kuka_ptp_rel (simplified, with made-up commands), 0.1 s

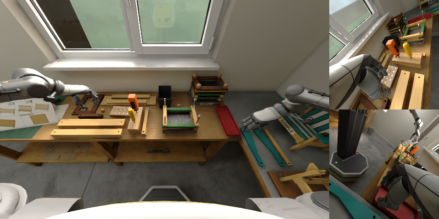R joints 31 90 -47 97 129 -68 -91, 463 -500 120, 0 0 -100, -7 100 0, 36, tips 14 24 134, 25 77 136, 7 77 135, -11 77 131. L joints 55 99 -67 124 95 -35 -2, 545 402 233, -1 0 -100, -77 64 0, 35, tips 14 -25 134, 25 -76 135, 7 -76 135, -11 -77 132. Torso joints 732. Base. Head 0 49. Camera 132 0 668, 66 0 -75, 0 -100 0

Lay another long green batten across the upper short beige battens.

R: PTP_REL {A1 -0.01, A2 0.12, A3 0.01, A4 0.24, A5 -0.02, A6 0.12, A7 0.13}
R: GRIP(36.1)
L: PTP_REL {A1 -0.06, A2 0.10, A3 -0.01, A4 -0.02, A5 0.19, A6 0.10, A7 -0.22}
L: GRIP(34.7)
SET_base({forward -0.9, left 3.8, turn_left -0.21})
